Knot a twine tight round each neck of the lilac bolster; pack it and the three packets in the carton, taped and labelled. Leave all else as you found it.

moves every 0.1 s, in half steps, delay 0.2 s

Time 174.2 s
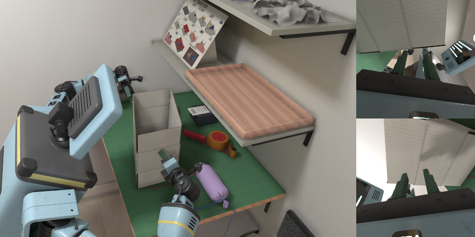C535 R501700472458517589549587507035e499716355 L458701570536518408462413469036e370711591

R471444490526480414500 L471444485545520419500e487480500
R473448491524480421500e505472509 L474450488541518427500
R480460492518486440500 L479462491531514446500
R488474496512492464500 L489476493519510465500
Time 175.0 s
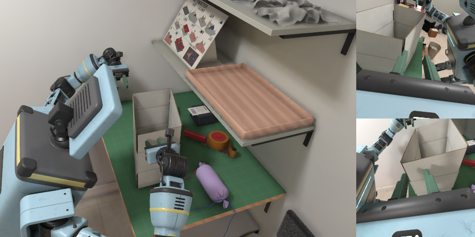C535 R491682469463531587592500539035e501708358 L449682566538532413408500460036e367705591

R486502503500506500500 L508502499498504501500
R469506509500512500500 L518506496498512501500
R447512519498522501500 L533512490500522500500
R430516530498530501500 L544518481500528500500
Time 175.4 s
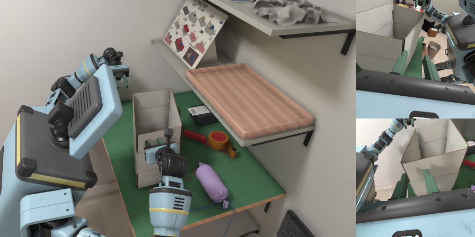C535 R490682469464531588593500538035e501708357 L449682566536532412408500462036e368706591

R433518550502526499500 L543520461500524500500
R450518566503516501500 L532520443500516500500
R468518569501508502500e524470559 L520520444500508500500
R483520564 L511520453
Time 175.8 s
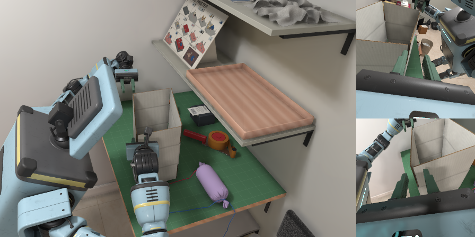C535 R477685476480531593598499521035e500700356 L458685561520531407402500479036e383708591

R489526557 L505528462
R492536554 L505538466
R494548547 L504546475
R497558539 L503552486
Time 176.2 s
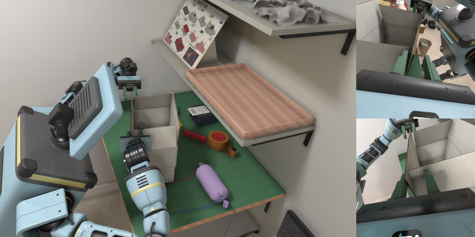C535 R472689489483530594598500517036e505697368 L461690550517531407402500482036e385711591

R500558528496500501500 L503554497
R499556520e506526515 L503550503
R500540511e503516508 L500540506e487504500
R500528506e501510504 L500526504e492498501
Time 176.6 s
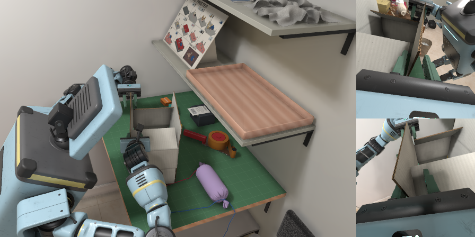C535 R471698496484530594599499517036e507701376 L461699547517530406402501482036e382714591

hold
L501508502
hold
hold
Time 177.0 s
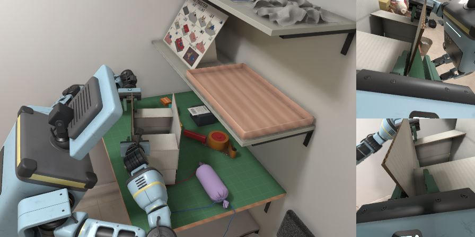C535 R470703498483530594598499518035e507704377 L461704547517531406402500482036e380715591

R502506499497502503477 L501506502501502504477
R502506499496504508500 L502504499501502508500
R501504497495506517500 L504504499498500518500
R500504496493510528500 L506502498496498529500
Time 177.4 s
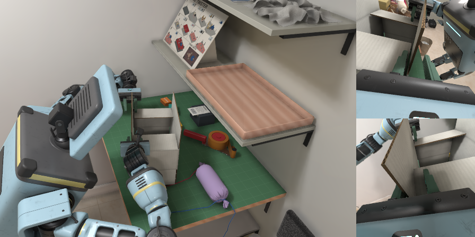C535 R470703498484530594599500517030e507704377 L461704547517531406402500483036e381715591

R500502496492514541500 L506502498494494543500
R504502499490514553500 L504502499496488553500
R506502500489512557500e500518500 L503502501496488557500
R508502499489512557500 L503500503494490560500
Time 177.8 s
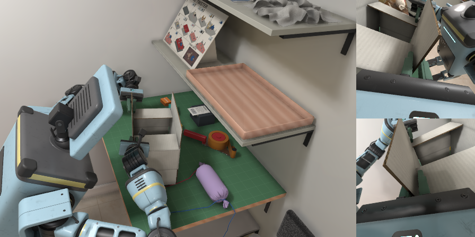C535 R469703497484530594597520510013e507706377 L462703547512531405404480482013e384714590

R509502501490510559500 L503502503494492560500
R509504501490506559500e499518492 L503504503494494560500
R511504500490502559500 L506504504492498560500
R513506500490502559500 L506504504492500560500
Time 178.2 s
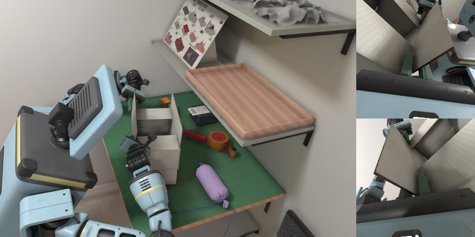C535 R470703497478529593581559500013e507710377 L463703547506530405423441477015e387713590

R513506500491502557500 L506506504492500558500e526492495
R511506500492500552500 L505504502492502554500
R511504500493500539500 L503504503496502540500
R508504499496502525500 L501502504496502525500
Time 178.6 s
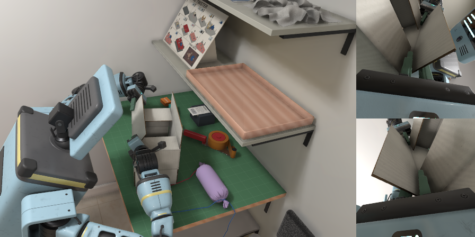C535 R471703498467524591550587495014e507715377 L465704547496524403454413480015e393711589

R506504500499502513500 L499502503497502514500
hold
hold
L499502503498502494516
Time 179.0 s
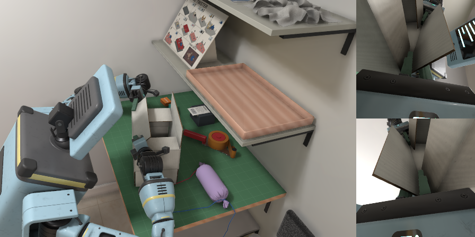C535 R472703498463520591532594492014e506719377 L465704547491521403472406482015e396711588

R504502499499500503500 L499502503496504484500
L500502506495508470500
L504510518495506459500
L507508555499490464500
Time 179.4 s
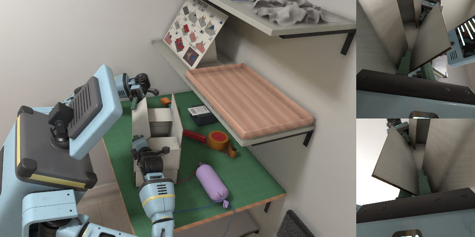C535 R473703498463520591532594492014e506719377 L465703547491521403466407483028e396711588

L509504599502472476500
R501504497 L508502625502464482500
L511494617506466481500
L526474582519480472500e510468498
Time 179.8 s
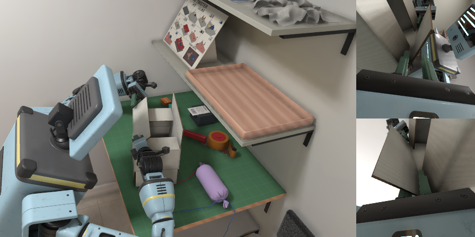C535 R472703498464520591532594492015e506718377 L466702556503521402445419481029e393712589

L542448532534496460500
L551438507543504454500
L552438502545508455500
L552440502545508455500
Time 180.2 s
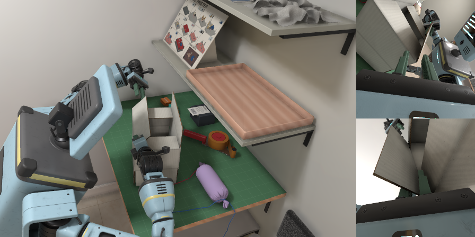C535 R472703498463520591532594492014e506719377 L471696573523529407433435463031e395707589

L554440497544506458476
L560444484546500464500
L569452468546492474500
L575472449538480494500
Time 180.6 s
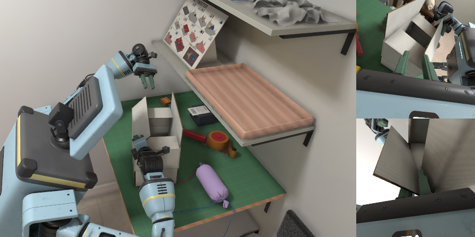C535 R472703498463520591532594492014e506719377 L482683573531550419416475452025e407694583

L574490434528468511500
L572500429521460518500
L571502427520460518500e532460465
L570504425520460518500
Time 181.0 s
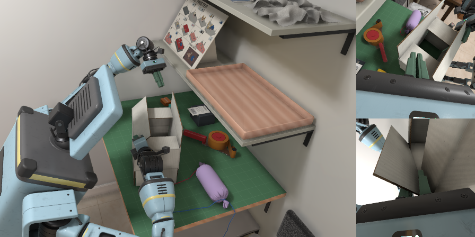C535 R472703498463520591532594492014e506719377 L498676563543569442422496438003e414684578

L567504428520462518500
L555514435520474518500
L539524445517490517500
L518538457514512516500
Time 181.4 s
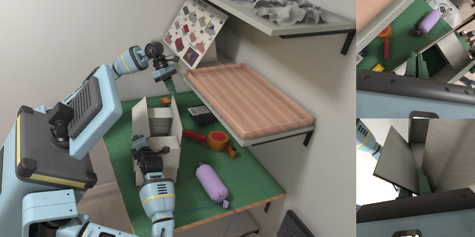C535 R472703498463520591532594492014e506719377 L513677547546583467444498417003e424675567

L499546468510530515500
L479538478508544516500
L464526483506554517500
L452522486506554521500
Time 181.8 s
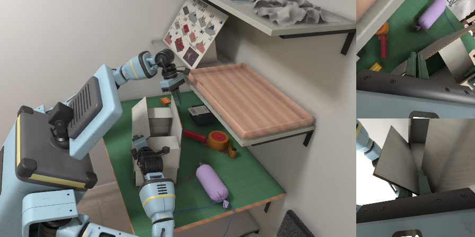C535 R472703498463520591532594492014e506719377 L517684537533591475439500421003e433673558

L447524490505546524500
L446530492508530527500e500504500
L447538494510514528500e491500510
L454544496510506528500e488494509
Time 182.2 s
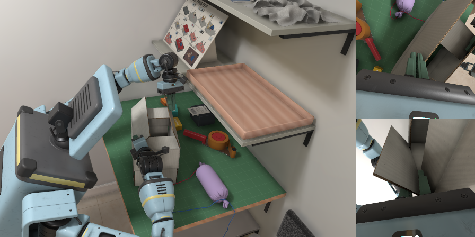C535 R472703498463520591532594492014e506718377 L508689533509595471415492448002e436674554

L460546496510504526500e492498507
L471538498509502518500e495502508
L481526501505502513500e495500504
L488514502
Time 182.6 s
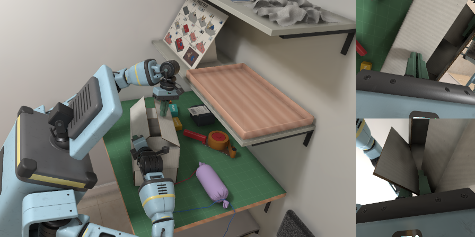C535 R472703498462520590532595492015e506719377 L499697531489597478414480454002e434673556

L494506502501500504500
hold
hold
R509504501502502493521
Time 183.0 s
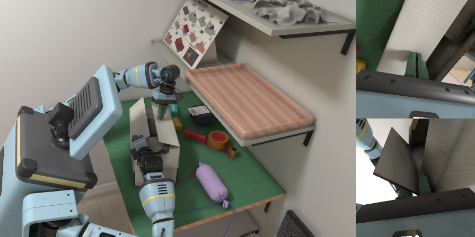C535 R472703498462520590532595493015e506719377 L497700531484597480415476454002e434673556

R508504499504500482500
R506506498506498466500
R506512498508496452500
R508510499511494443500
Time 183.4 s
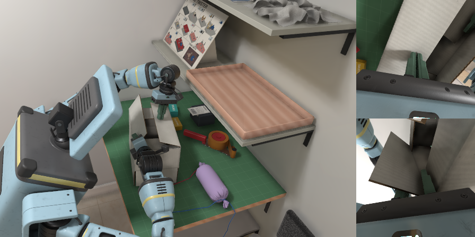C535 R471702498463520591538592495032e507718377 L496700531484597480415476454003e434673556

R506508498513494438500e500482496
R504504499513494438500e500476496
R501502497512494436500
R501500497511494436500
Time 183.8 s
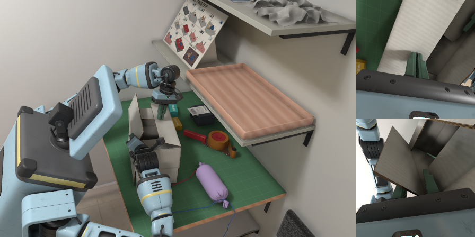C535 R471703498469526591571570504035e507715377 L496700531484597480415476454003e434673556

R502496493510494441500
R505490466507496457500
R509484433504498475500e482480423
R510472411499494485500
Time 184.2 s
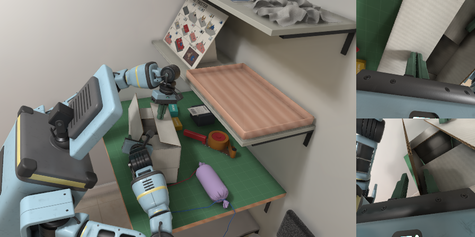C535 R471702497478530593595530513036e507710377 L496700531483597480415476454003e434673556

R505462409493486488500
R491452424488472479500
R477444444483462472500
R474452465487466475500
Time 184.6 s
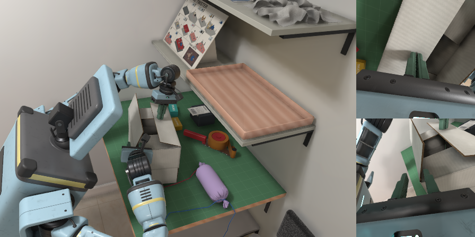C535 R472697480478533592597515518036e502706359 L496700531483597480415476454003e434673556

R482468479492478484471
R492486490495490493500
hold
hold
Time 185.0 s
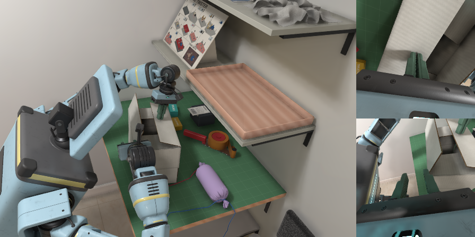C535 R468687471466546582593500538033e502701360 L496700531483597480415476454003e434673556

hold
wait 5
R503500501
hold
hold
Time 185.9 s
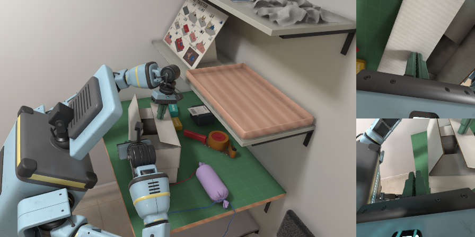C535 R468687470465547581592500539003e502700361 L496700531483597480415476454003e434673556

R501500502
hold
R501500504
R507500512497500499500
R512498527492500496500
R516496556487500494500
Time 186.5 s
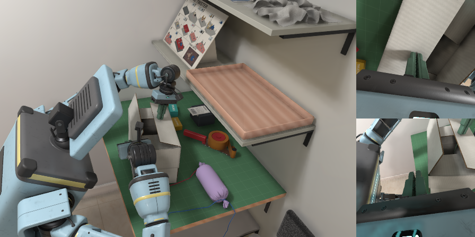C535 R468687471465547581592500539003e503700361 L496700531483597480415476454003e434673556

R517496579485500493500
R505496594485500493500
R494498598485500495500
R486498601488500496500
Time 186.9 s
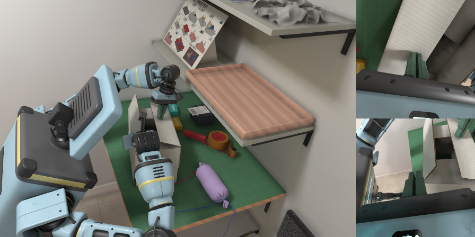C535 R471686482467555577592500540003e506695375 L496700531483597480415476454003e434673556

R482498602490502495500e489458602
R483498598492502495500e482460594
R486500590e480472580
R492502577504500500500
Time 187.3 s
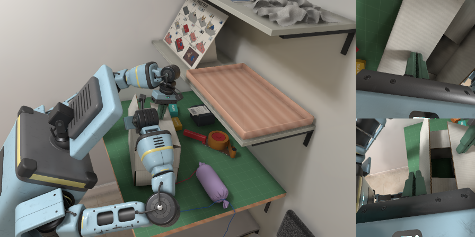C535 R469685503469563571592501540003e506686399 L496700531483597480415476454003e434673556

R501504566512500504500
R512510555515500507500
R522516547515502507500
R536522534
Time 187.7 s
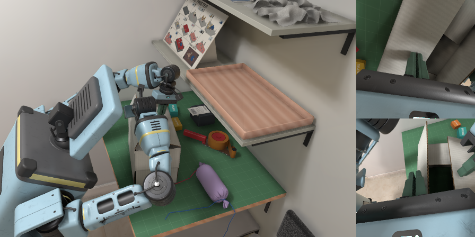C535 R467686521469562572592500540003e503683414 L496700531483597480415476454003e434673556

R546532519503500501500
R547542512 L499506503
R543550512 L492508501499500498500
R535554508 L482518502502500493500
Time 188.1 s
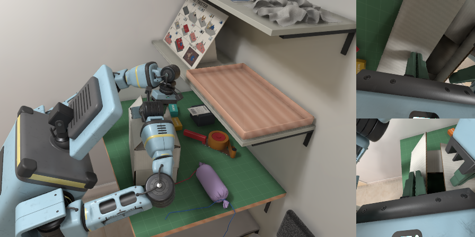C535 R473690528467556576592500540003e503690417 L496700531483597481415476454003e434673556

R528554507 L472530504504500488500
R518544504 L476530505504500488500
R509530501 L489526504504498492500
R504518500 L497518503
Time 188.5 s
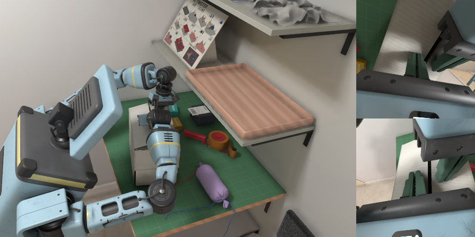C535 R480700530467556576592500540003e505697416 L493703531489598482413481453003e429674562

L499510503500500500500
hold
hold
hold
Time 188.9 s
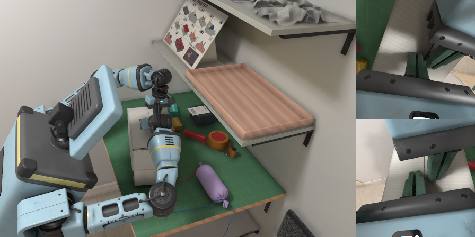C535 R481703530467555576592500540003e505700416 L492705531493598484413486453003e426675565

R497494497 L502494506499498503500
R492480496 L508480505495498504500
R482456496 L518458508491498503500
R472440493 L529440509487498499500
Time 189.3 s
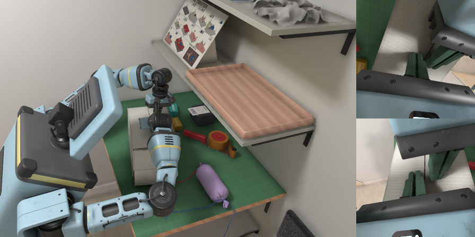C535 R480702530467556576592500539003e505699416 L492704532492598483413485453003e427675565

R462436484 L538434511483498483500
R460442472500502500500 L540438515478496470500
R483448453500506500500 L521446522467496463500
R512456436500508500500 L497454527459498460500
